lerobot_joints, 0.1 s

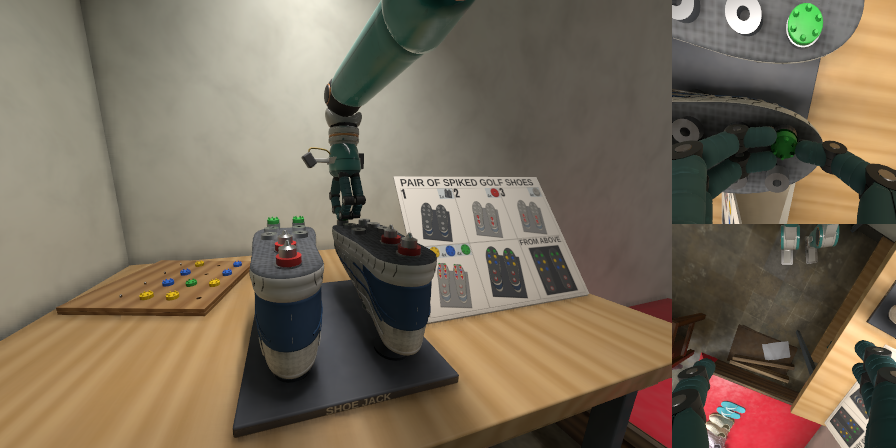R joints 106 60 -48 105 110 -114 -14, 412 -151 347, 0 0 -100, 1 100 0, 126, tips 0 -75 146, 12 74 147, -12 74 147. L joints 121 1 115 91 80 86 0, 502 385 178, 0 0 -100, 42 91 0, 15, tips 0 18 130, 12 -14 131, -12 -14 131. Torso joints 457. Base. Head 46 11. Camera 171 67 257, 68 70 -19, 72 -70 0
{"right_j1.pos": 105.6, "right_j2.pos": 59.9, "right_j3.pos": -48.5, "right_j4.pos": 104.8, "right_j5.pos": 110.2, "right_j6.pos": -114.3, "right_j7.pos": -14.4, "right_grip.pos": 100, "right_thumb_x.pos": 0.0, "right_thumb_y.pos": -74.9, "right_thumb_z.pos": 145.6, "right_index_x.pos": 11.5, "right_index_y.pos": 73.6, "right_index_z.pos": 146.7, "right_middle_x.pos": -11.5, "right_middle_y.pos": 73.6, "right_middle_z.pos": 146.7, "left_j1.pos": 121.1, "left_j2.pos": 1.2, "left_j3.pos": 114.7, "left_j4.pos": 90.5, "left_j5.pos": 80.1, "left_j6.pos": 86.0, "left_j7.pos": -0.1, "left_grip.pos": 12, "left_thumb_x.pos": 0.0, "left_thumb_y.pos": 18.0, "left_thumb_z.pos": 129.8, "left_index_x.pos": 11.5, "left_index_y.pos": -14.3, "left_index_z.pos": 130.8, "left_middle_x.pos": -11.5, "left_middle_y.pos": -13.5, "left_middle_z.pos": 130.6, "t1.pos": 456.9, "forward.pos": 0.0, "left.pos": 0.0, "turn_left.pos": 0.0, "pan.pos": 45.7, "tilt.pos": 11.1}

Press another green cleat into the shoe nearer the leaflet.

{"right_j1.pos": 105.6, "right_j2.pos": 59.9, "right_j3.pos": -48.5, "right_j4.pos": 104.8, "right_j5.pos": 110.2, "right_j6.pos": -114.3, "right_j7.pos": -14.4, "right_grip.pos": 100, "right_thumb_x.pos": 0.0, "right_thumb_y.pos": -74.9, "right_thumb_z.pos": 145.6, "right_index_x.pos": 11.5, "right_index_y.pos": 73.6, "right_index_z.pos": 146.8, "right_middle_x.pos": -11.5, "right_middle_y.pos": 73.6, "right_middle_z.pos": 146.8, "left_j1.pos": 121.1, "left_j2.pos": 1.2, "left_j3.pos": 114.7, "left_j4.pos": 90.6, "left_j5.pos": 80.1, "left_j6.pos": 86.0, "left_j7.pos": -0.1, "left_grip.pos": 0, "left_thumb_x.pos": 0.0, "left_thumb_y.pos": 14.1, "left_thumb_z.pos": 127.8, "left_index_x.pos": 11.5, "left_index_y.pos": -10.1, "left_index_z.pos": 128.3, "left_middle_x.pos": -11.5, "left_middle_y.pos": -9.3, "left_middle_z.pos": 128.3, "t1.pos": 456.8, "forward.pos": 0.0, "left.pos": -0.1, "turn_left.pos": 0.0, "pan.pos": 45.7, "tilt.pos": 11.1}
